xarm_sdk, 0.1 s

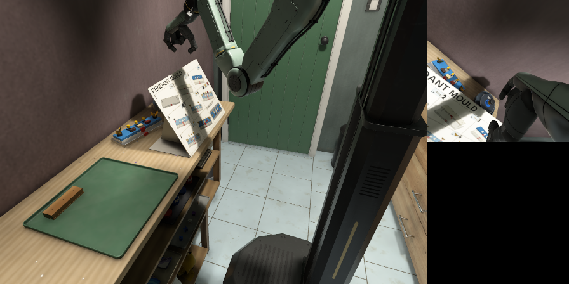R 588 -255 338, -2 -25 -97, 100 -8 0, 36, tips 18 18 137, 20 95 138, 8 52 90, -13 48 80. Base. Camera 65 713 585, 32 -78 -54, -93 -37 -2
arm.set_servo_cartesian([588.4, -254.7, 337.9, 179.8, 14.8, 85.3])
arm.set_gripper_position(269)
arm.move_thumb(18.5, 17.9, 136.9)
arm.move_index(20.2, 94.5, 138.3)
arm.move_middle(8.0, 52.3, 89.7)
arm.move_ring(-13.3, 48.4, 79.5)
base.move(0.0, 0.0, 0.0)

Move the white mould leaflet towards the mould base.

arm.set_servo_cartesian([584.8, -258.8, 341.5, 180.1, 14.9, 85.2])
arm.set_gripper_position(276)
arm.move_thumb(18.5, 17.0, 138.4)
arm.move_index(20.1, 94.9, 139.8)
arm.move_middle(8.0, 52.3, 89.8)
arm.move_ring(-13.3, 48.2, 79.1)
